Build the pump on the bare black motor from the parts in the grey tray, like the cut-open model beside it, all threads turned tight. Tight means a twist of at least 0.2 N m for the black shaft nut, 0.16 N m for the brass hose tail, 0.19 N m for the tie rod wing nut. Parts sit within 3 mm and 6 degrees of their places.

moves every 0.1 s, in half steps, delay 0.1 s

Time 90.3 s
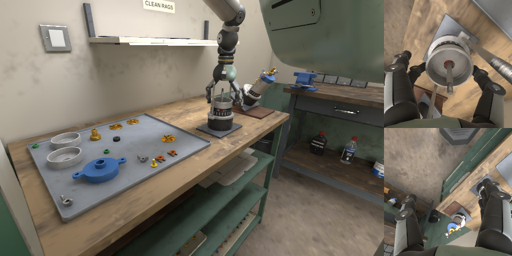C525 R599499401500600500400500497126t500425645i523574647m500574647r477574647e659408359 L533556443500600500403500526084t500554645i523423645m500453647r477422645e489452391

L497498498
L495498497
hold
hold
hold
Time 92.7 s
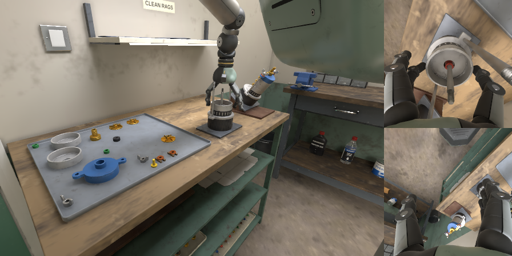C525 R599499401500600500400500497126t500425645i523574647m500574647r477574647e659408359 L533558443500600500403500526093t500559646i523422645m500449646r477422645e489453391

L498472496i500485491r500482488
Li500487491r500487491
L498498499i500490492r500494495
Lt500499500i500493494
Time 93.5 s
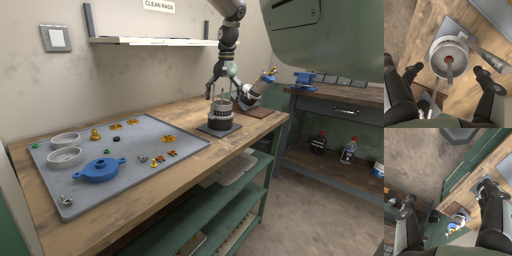C525 R599499401500600500400500497126t500425645i523574647m500574647r477574647e659408359 L533552443500600500403500526101t500562645i523397629m500444646r477399631e488449390

L493406495t500488500m500511500r500499499
L481398489m500512500e484440484
L463408476t500493500m500512500e464440478
L430446461t500493500m500512500e431460474
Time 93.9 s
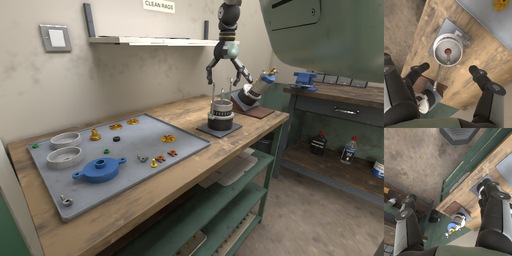C525 R599499401500600500400500497126t500425645i523574647m500574647r477574647e659408359 L532533442500600500403500526078t500552645i523397629m500456646r477398629e485438388

L402482448t500492500m500512500e404482467
L390504440t500491500m500512500e395496461
L390512440t500491500m500512500e401502457
L401534446t500491500m500505500
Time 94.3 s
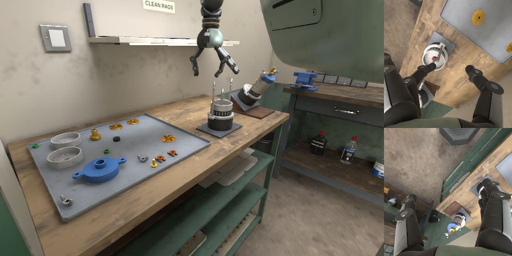C525 R599499401500600500400500497126t500425645i523574647m500574647r477574647e659408359 L513527432500600500403500526057t500544645i523397629m500470647r477398629e465432380

L417562452t500490500m500505500
L431584459t500488500m500503500
L444596468499502502500t500488500
L447602471m500501500
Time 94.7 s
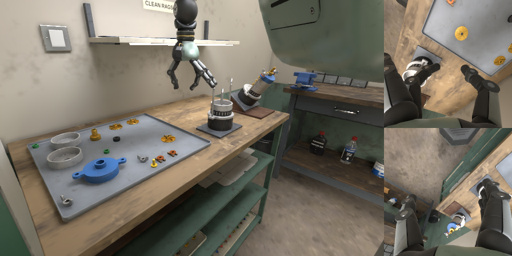C525 R599499401500600500400500497126t500425645i523574647m500574647r477574647e659408359 L494539422500600500403500526039t500534645i523397629m500477647r477398629e447439372

L450600470t500497499i500501501m500507499r500501501
L451598468t500499500i500501500m500501500r500500501e469564485
L460588474t500496500
L474572482t500497500m500501500
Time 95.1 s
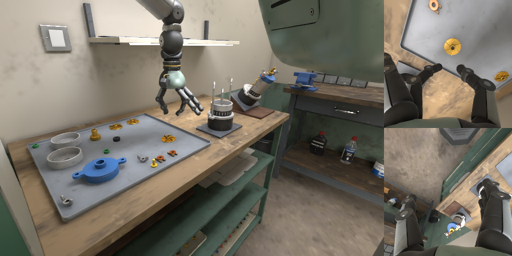C525 R599499401500600500400500497126t500425645i523574647m500574647r477574647e659408359 L483562416500600500404500527028t500527645i523398630m500482646r477397629e440452370

L489550492t500494499i500502502m500507498r500503502
L498528496t500498500i500499499m500499500r500499499e500526503
Lt500498500i500499500r500497497
Lr500496496
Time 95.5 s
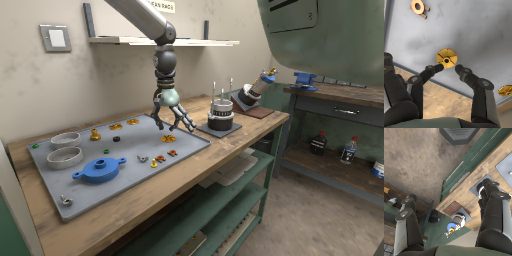C525 R599499401500600500400500497126t500425645i523574647m500574647r477574647e659408358 L479574414500600500404500527021t500523645i523399630m500484645r477401633e438459369

Lr500496496
Lr500497498
Lr500498498
L503498500r500496497
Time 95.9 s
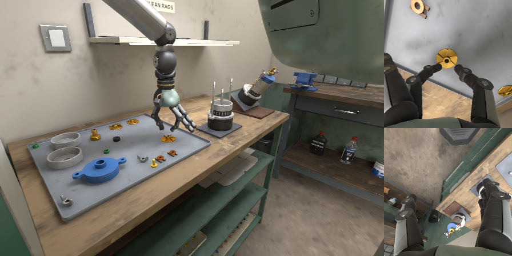C525 R599499401500600500400500497126t500425645i523574647m500574647r477574647e659408359 L479574414500600500404500527025t500522645i523397629m500480646r477400632e438460369

L504498501r500498498
hold
hold
Lr500498498
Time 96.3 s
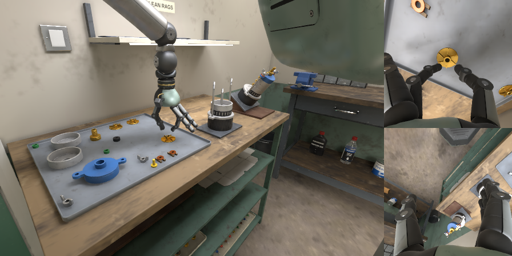C525 R599499401500600500400500497126t500425645i523574647m500574647r477574647e659408359 L479574415500600500404500527025t500522645i523398629m500480646r477399630e439460369

hold
L502508497500496500500
Re498498503 L503526495500488500500e502534501
L503536495500486500500e502544501
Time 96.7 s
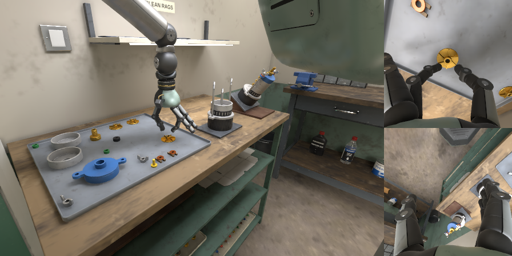C525 R599499401500600500400500497126t500425645i523574647m500574647r477574647e659408359 L480576414500600500403500524025t500522645i523398629m500480646r477399631e439460370

L501532496e507528505
L501520498
L501506498
hold
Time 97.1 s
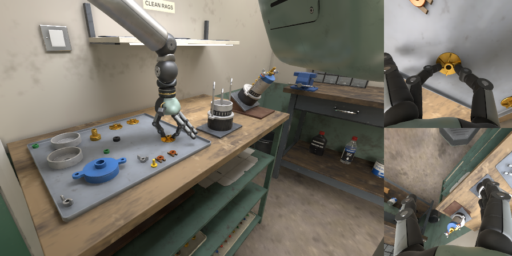C525 R599499401500600500400500497126t500425645i523574647m500574647r477574647e659407359 L480582414500600500402500519025t500522645i523398629m500480646r477399631e439467370

hold
hold
L500500500
L500502500
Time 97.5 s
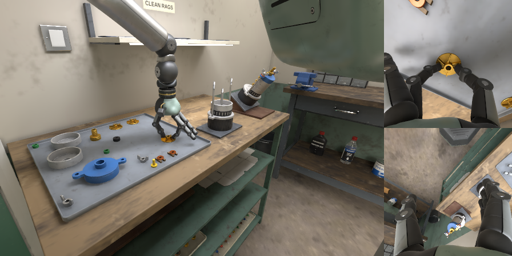C525 R599499401500600500400500497126t500425645i523574647m500574647r477574647e659407359 L480582414500600500402500520025t500522645i523398629m500480646r477399631e439467370

hold
Lt500501500
hold
Lm500499501
Lt500499501m500501501r500498498
Lt500496501m500504501
Lt500492500m500504500
L501502496t500495500m500505500
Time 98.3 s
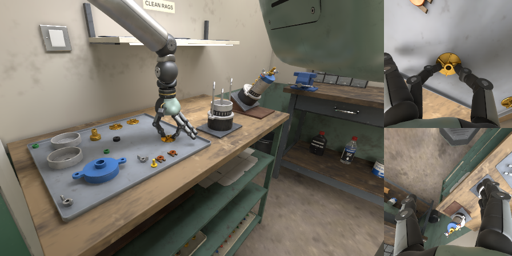C525 R599499401500600500400500497126t500425645i523574647m500574647r477574647e659407359 L480582414500600500402500519023t500522645i523398629m500481647r477400631e439467370

Lt500494500m500506500
Lt500499500
Lt500496498m500504498r500498498
Lt500494498i500504503m500507497r500501501
Li500506505r500504503
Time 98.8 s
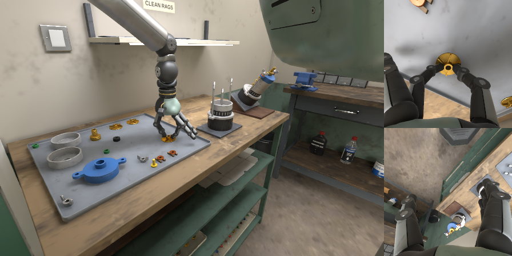C525 R599499401500600500400500497126t500425645i523574647m500574647r477574647e659407359 L480582414500600500402500519016t500518645i523398629m500485647r477400632e439467370

Lt500493498i500507505m500508497r500505504
Li500506505
Li500506505r500505504
Li500507504
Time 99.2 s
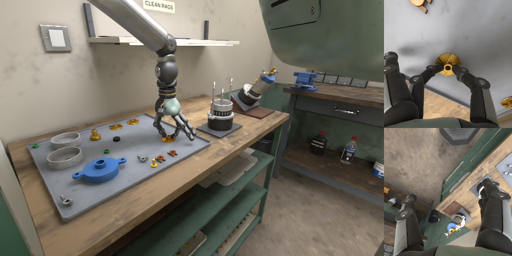C525 R599499401500600500400500497126t500425645i523574647m500574647r477574647e659407359 L480582414500600500402500519014t500517645i523405635m500485646r477405636e439467370

Li500503502r500503502
L501498496
L501492496i500504502r500500499
L501480498
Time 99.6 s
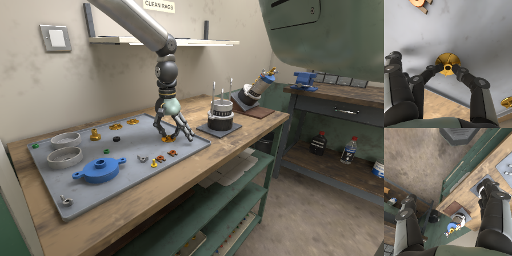C525 R599499401500600500400500497126t500425645i523574647m500574647r477574647e659407359 L480582414500600500402500520014t500517645i523409638m500485646r477411640e439467370

L503460500
L508428503i500503502
L515400506
L531388515
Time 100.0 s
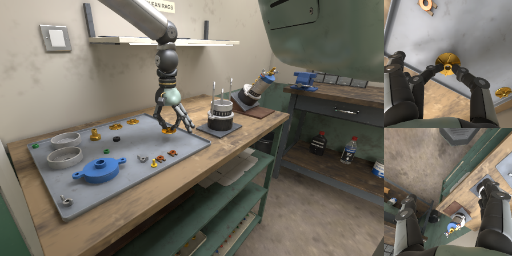C525 R599499401500600500400500497126t500425645i523574647m500574647r477574647e659407359 L481570415500600500402500520014t500516645i523414641m500485646r477413641e438462368

L546386522500502500500e526442518
L555388529500504500500e540430526
L557390530500504500500e549426527
L560390532e558422526
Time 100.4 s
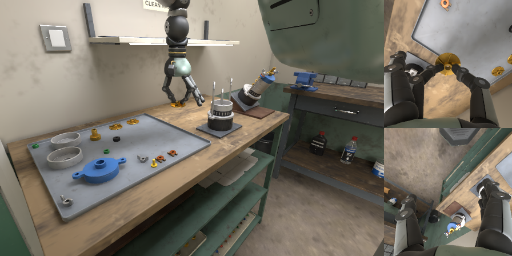C525 R599499401500600500400500497126t500425645i523574647m500574647r477574647e659408359 L491546420500600500402500522014t500516645i523415642m500485646r477413641e441450370

L565398533500502500500e569424526
L579422541499504502500e587444536
L595450549e607456543
L605476556500502500500e619476546
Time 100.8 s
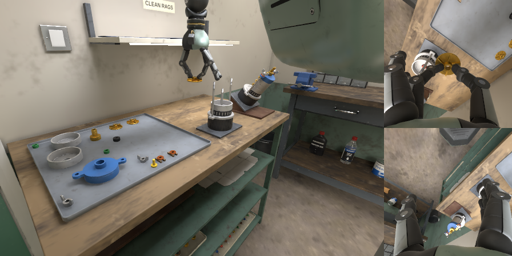C525 R599499401500600500400500497126t500425645i523574647m500574647r477574647e659407359 L507527428500600500403500524014t500516645i523415642m500485646r477413641e455434376

L608494558501502498500e622500546
L601514551501504498500
L581530542
L544546524
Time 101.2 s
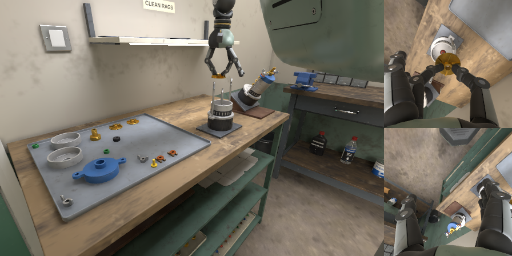C525 R599499402500600500400500497126t500425645i523574647m500574647r477574647e659407359 L529528441500600499403500526014t500516645i523415642m500485646r477413641e481432385

L514552505
L498534496
hold
hold
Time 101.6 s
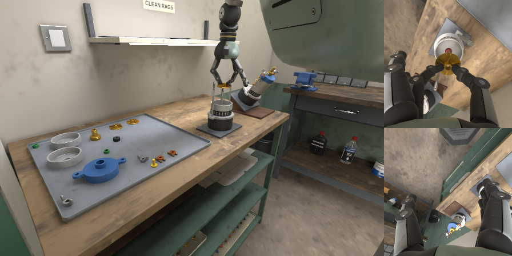C525 R599499401500600500400500497126t500425645i523574647m500574647r477574647e659407358 L533536443500600500403500526014t500516645i523415642m500485646r477413641e488439388

hold
hold
L497498498
L497500498
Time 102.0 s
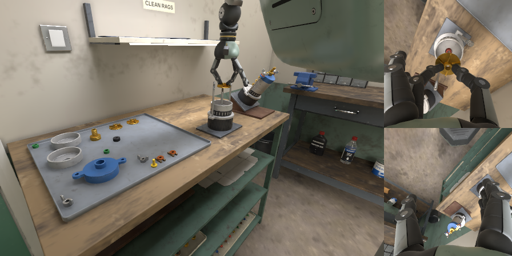C525 R599499401500600500400500497126t500425645i523574647m500574647r477574647e659407358 L533536443500600500403500526014t500516645i523415642m500485646r477413641e488439388

L497504498
L497506498
L497506498
L497506498
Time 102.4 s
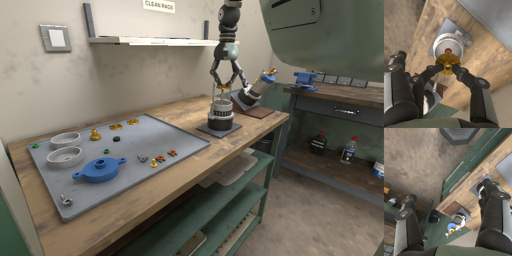C525 R599499401500600500400500497126t500425645i523574647m500574647r477574647e659407359 L533538443500600500403500526014t500516645i523415642m500485646r477413641e487440388

L500508497
L500508497
L500508497
L498508496
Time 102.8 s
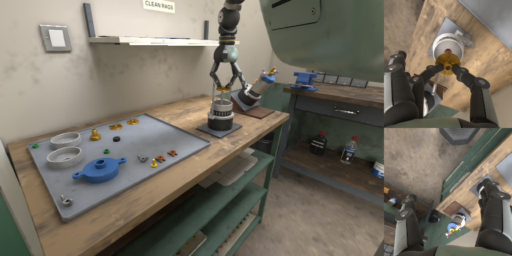C525 R599499401500600500400500497126t500425645i523574647m500574647r477574647e659407359 L533540443500600500403500526014t500516645i523415642m500485646r477413641e488441389

L498508496
L500508497
L500508497
L500506497
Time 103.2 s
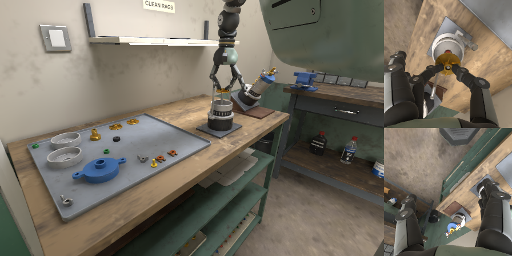C525 R599499401500600500400500497126t500425645i523574647m500574647r477574647e659407359 L533542443500600500403500526014t500516645i523415642m500485646r477413641e488442389

L500498497
hold
hold
hold
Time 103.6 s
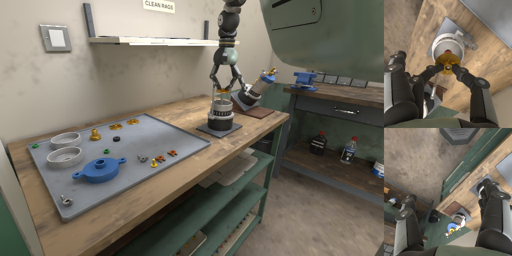C525 R599499401500600500400500497126t500425645i523574647m500574647r477574647e659407359 L533541443500600500403500526014t500516645i523415642m500485646r477413641e488443389

hold
hold
L498496496
L496494495
